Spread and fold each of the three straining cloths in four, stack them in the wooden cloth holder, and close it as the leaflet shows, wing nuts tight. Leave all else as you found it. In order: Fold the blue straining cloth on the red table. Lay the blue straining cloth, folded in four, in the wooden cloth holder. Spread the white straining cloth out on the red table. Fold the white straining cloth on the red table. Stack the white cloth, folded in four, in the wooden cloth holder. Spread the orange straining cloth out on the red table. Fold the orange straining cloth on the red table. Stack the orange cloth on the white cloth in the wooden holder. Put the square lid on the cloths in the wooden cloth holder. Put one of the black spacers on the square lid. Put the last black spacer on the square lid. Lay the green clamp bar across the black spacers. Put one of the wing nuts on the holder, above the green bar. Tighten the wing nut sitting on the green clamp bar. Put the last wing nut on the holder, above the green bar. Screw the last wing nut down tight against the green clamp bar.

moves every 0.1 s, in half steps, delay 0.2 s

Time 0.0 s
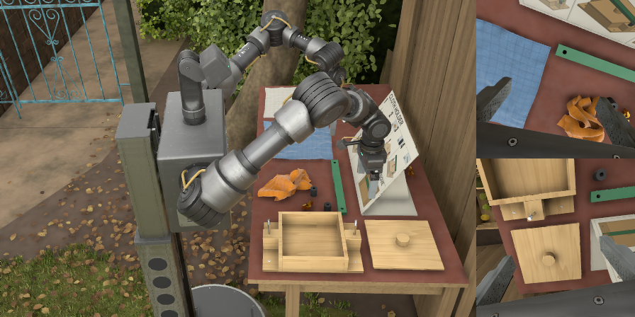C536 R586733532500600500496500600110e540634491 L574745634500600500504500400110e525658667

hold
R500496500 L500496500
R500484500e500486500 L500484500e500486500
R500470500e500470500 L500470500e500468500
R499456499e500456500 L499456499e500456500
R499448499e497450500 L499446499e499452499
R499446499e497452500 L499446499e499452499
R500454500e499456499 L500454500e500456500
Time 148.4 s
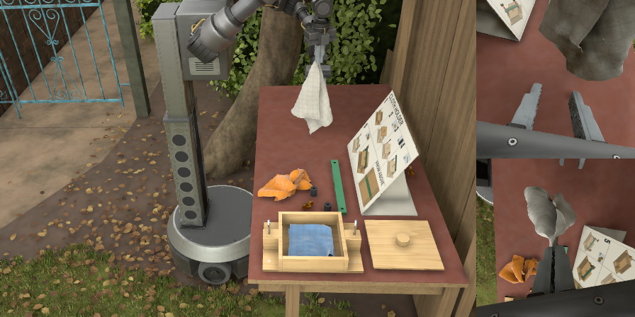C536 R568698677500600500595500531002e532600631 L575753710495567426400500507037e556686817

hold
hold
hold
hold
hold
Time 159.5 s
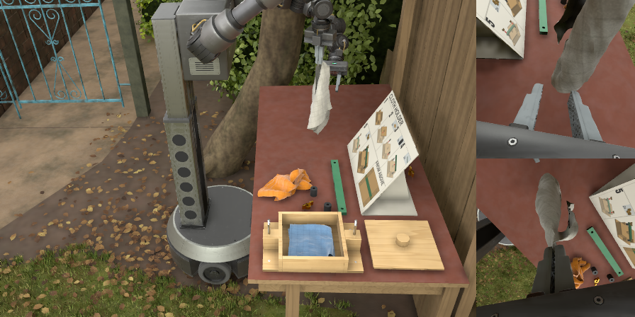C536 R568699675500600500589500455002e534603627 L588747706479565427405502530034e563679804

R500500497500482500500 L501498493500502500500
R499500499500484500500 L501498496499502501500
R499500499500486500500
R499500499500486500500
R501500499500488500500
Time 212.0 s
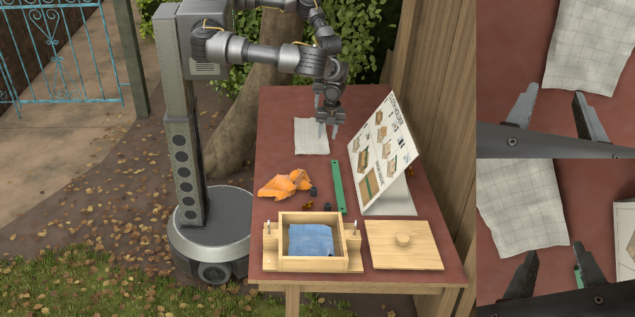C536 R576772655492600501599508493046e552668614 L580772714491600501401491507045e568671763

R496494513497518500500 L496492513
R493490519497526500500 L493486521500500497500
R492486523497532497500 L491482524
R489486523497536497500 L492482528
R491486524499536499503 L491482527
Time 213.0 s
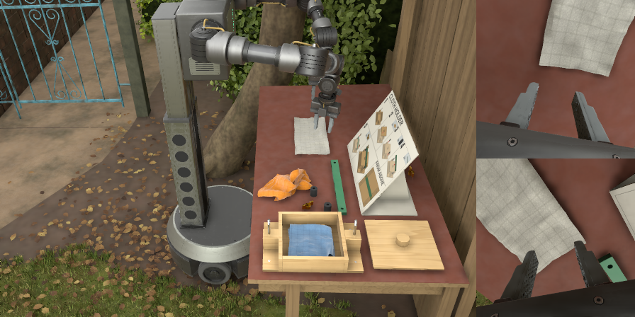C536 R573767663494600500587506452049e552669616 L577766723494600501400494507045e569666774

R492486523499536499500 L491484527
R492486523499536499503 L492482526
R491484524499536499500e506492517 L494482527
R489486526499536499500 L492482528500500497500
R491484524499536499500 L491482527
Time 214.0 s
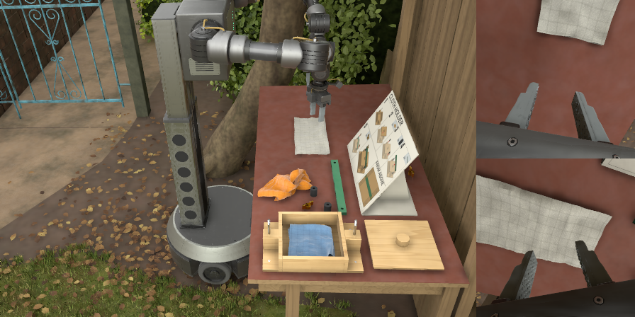C536 R568760676497600500540501408052e555666623 L573757737497600500400497507045e568658790

R491486524500536497500e506474522 L494480527500500497500
R489488526500536497500e506476522 L492484528
R492486523499534499500e505488521 L492482526
R493488519500528500500e505496513 L492486520
R496492513500520500500 L496490513
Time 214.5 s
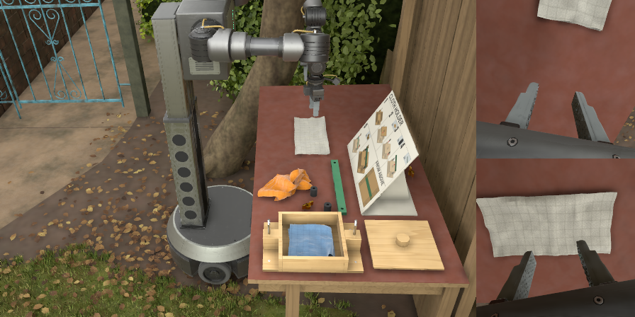C536 R566756682500600500508500400055e556662628 L571752745499600500400499507045e566654798

R496498504500510500500 L497496506500500500500
R499500501
hold
hold
hold
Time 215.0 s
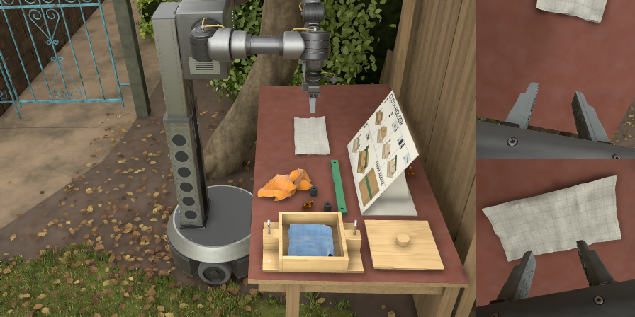C536 R565755685500600500493500400055e556661630 L570750748499600500400499507045e565652801

R500524500
R500550500
R499578501
R501588501
R501588501
R500576500
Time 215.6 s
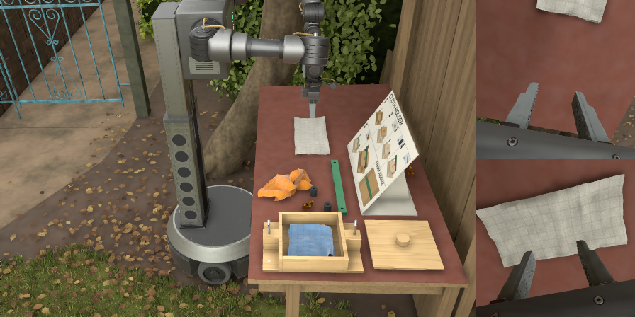C536 R565764685500600500493500400055e556668632 L570750748499600500400499507045e565652801

R499560501 L499500501
R500550500
R500540500
R500534500
R500526500
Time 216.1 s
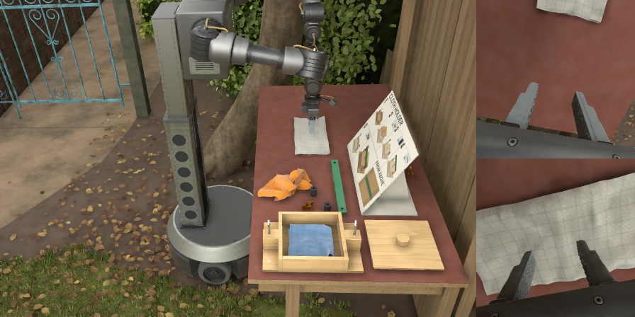C536 R565782686500600500493500400055e555682635 L570750748499600500400499507045e565652801

R500520500
R497512500
R499506501
hold
hold
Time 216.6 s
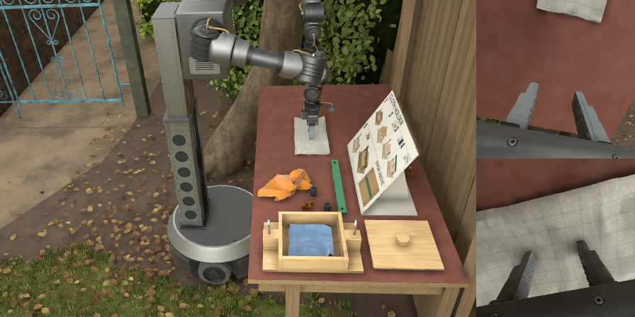C536 R565789685500600500493500400055e554686636 L570750748499600500400499507045e565652801

R500502500500500500490
R500504500500500500490
R500504500500500500490
R500502500500500500492
hold
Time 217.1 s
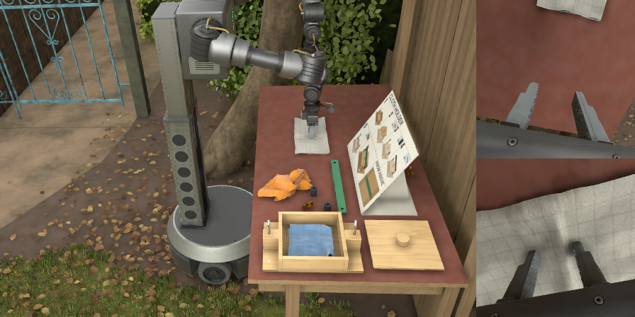C536 R565789686500600500493500400045e554687636 L570750748499600500400499507045e565652801

hold
hold
R500504500500500500490
hold
hold
hold
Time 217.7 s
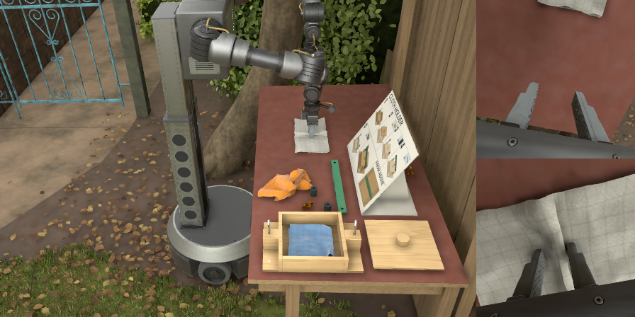C536 R565789686500600500493500400027e554687636 L570750748499600500400499507045e565652801

R499502499500500500492
hold
R500504497
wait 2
R500504497500500500490
R500504497500500500490
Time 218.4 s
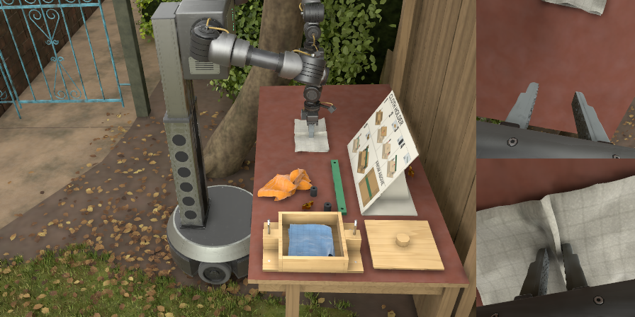C536 R565789686500600500494500400019e554687636 L570750748499600500400499507045e565652801

R500504500500500500495
hold
hold
hold
hold
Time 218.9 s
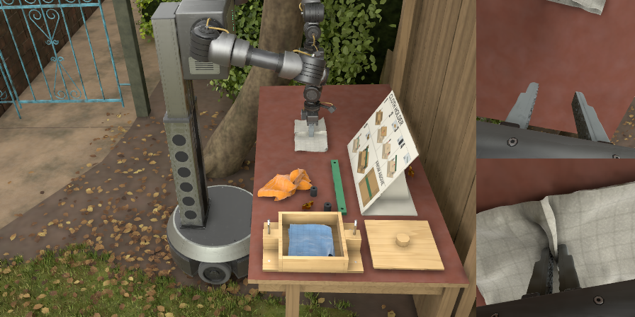C536 R565789686500600500494500400004e554687636 L570750748500600500400499507045e565652801

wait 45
R499494499
R499486499
R501474499
R500466500
R500462500e508468497
R500464500
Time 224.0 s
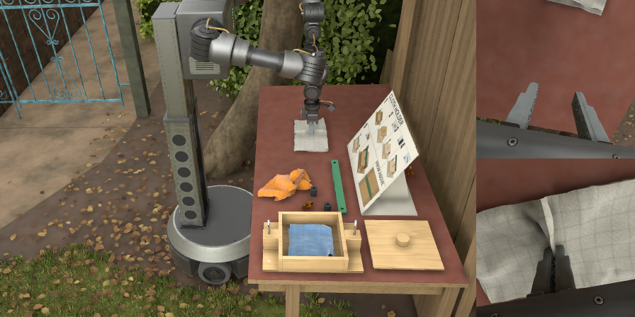C536 R565787686500600500494500400003e554685635 L570750748499600500400499507045e565652801

R500464500
R500462500
R499464499
R500464500
R500464500
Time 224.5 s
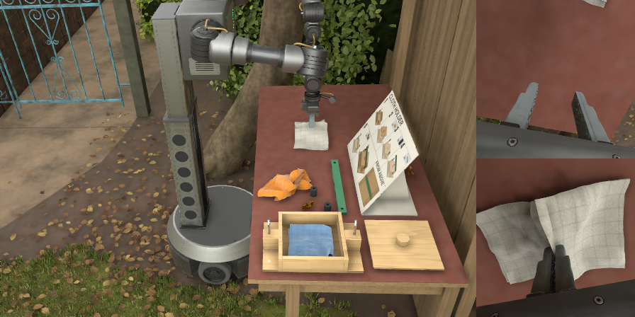C536 R565777685500600500493500400003e556677633 L570750748499600500400499507045e565652801

R500464500
R499464499
R500464497
R498464496
R497464494
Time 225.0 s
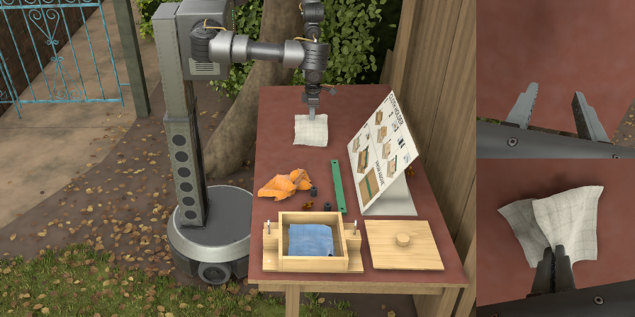C536 R565768685500600500494500400003e556671632 L570750748499600500400499507045e565652801

R496464493
R497466492
R497466492
R496464490e498468490 Le500500500
R494464489e497456494
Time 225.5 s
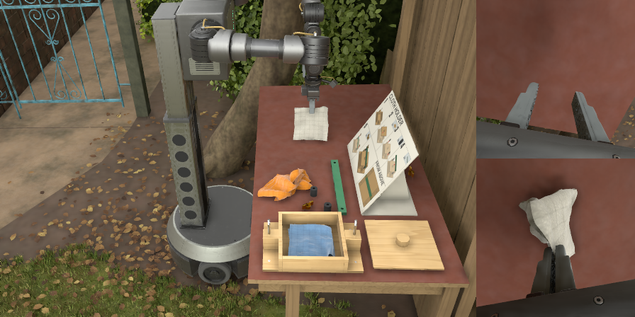C536 R564758684500600500494500400003e556664629 L570750748499600500400499507045e565652801

R494466489e497448494
R497472492
R498480493
R498492496
hold
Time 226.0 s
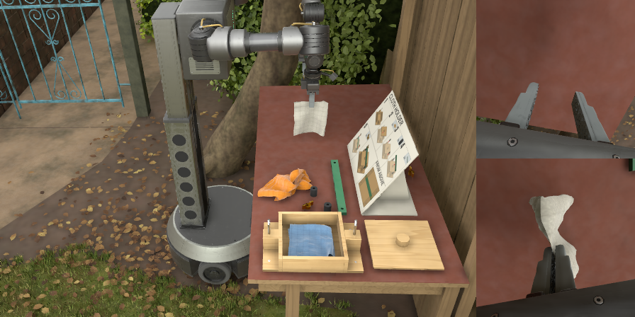C536 R563749681500600500494500400003e555654627 L570750748499600500400499507045e565652801

hold
hold
hold
hold
hold
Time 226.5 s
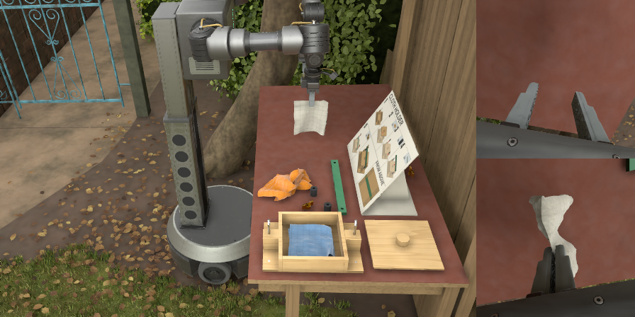C536 R563748681500600500494500400003e555653626 L570750748499600500400499507045e565652801

hold
hold
hold
hold
hold
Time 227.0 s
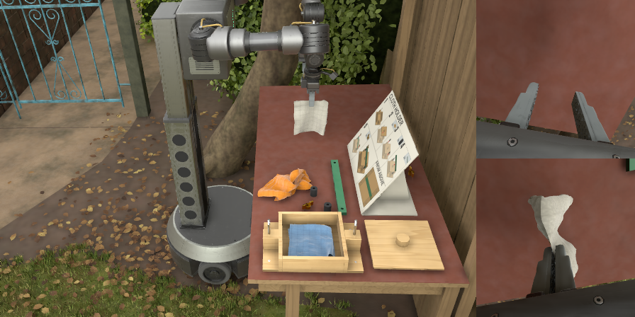C536 R563749681500600500494500400003e555654626 L570750748499600500400499507045e565652801

R495492485
R493484466
R490476446
R487474432
R485472425
R485474423
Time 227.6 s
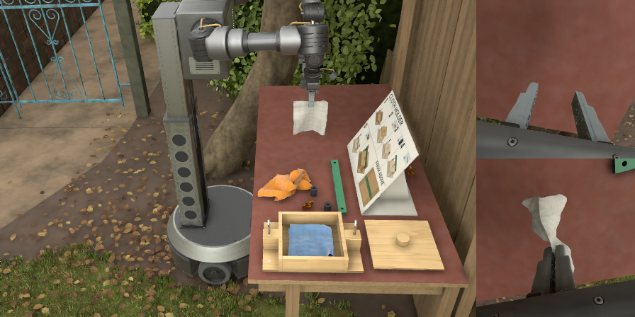C536 R562745673500600500494500400003e553651620 L570750748499600500400499507045e565652801

R487476424e463476429
R487480421e459478427
R487484418
R487488418
R487492415499500501500
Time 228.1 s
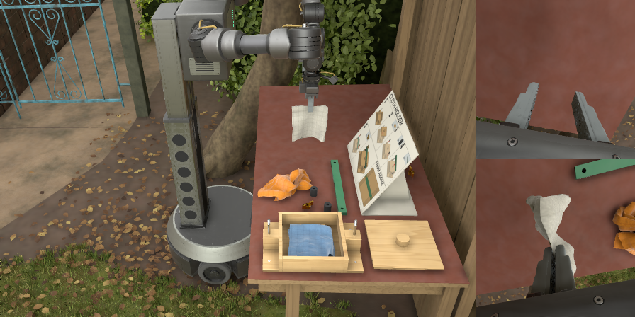C536 R558739653500600501494501400003e544646601 L570750748499600500400499507045e565652801

R486494413
R486494410496500502500
R486496410494500500500e448490448
R486496407492500500500e449474457
R486496407492500500500e448478459
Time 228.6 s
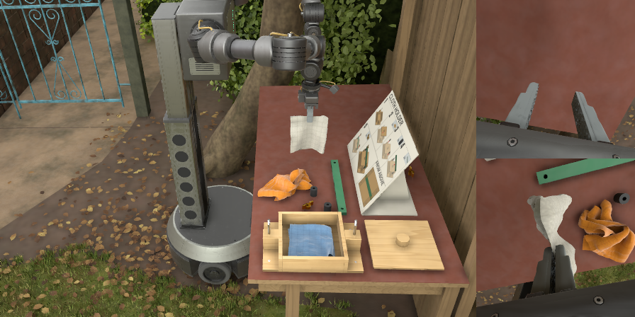C536 R555737630499600499494499400003e531645583 L570750748499600500400499507045e565652801

R486496407492500500500e447492457
R486496404492502500500e447502460
R488498403492500500500e447502463
R488498403490500502500e450504466
R489498404490500502500
